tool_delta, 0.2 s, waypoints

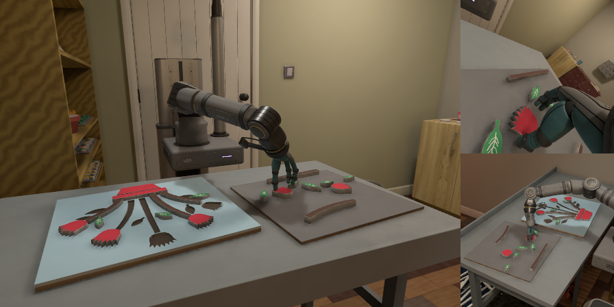R 146 285 778, 0 100 0, 70 0 71, 59, tips 12 3 105, 18 75 106, 3 75 106. Base. Camera 329, 0 24 97, 100 2 0

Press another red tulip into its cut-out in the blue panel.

R500501512500500500492t500503500i500499500m500499499 B500500500
